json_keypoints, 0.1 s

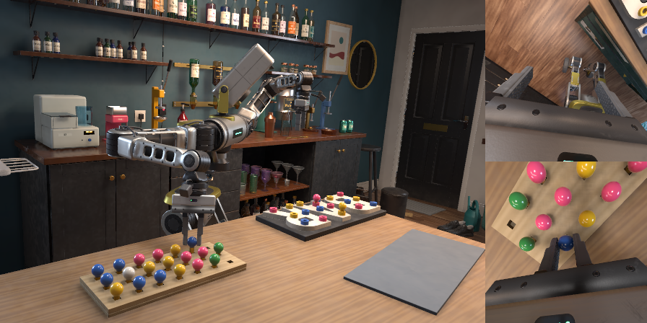R 204 -603 52, 10 -24 -97, -93 -38 0, 25. L 314 254 284, 0 0 -100, 0 -100 0, 110. Base. Camera 619 -1512 473, -30 93 -20, 95 31 6
{"right": {"points": [192.3, -574.2, 167.5, 224.5, -594.7, 51.6, 183.3, -611.6, 51.7]}, "left": {"points": [313.9, 253.8, 404.3, 314.0, 188.8, 284.3, 314.0, 318.8, 284.3]}, "base": [0.0, 0.0, 0.000]}

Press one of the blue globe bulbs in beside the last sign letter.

{"right": {"points": [193.9, -571.1, 199.3, 222.1, -593.2, 83.4, 189.1, -606.9, 83.5]}, "left": {"points": [313.9, 254.0, 404.3, 314.0, 189.0, 284.3, 313.9, 319.0, 284.2]}}
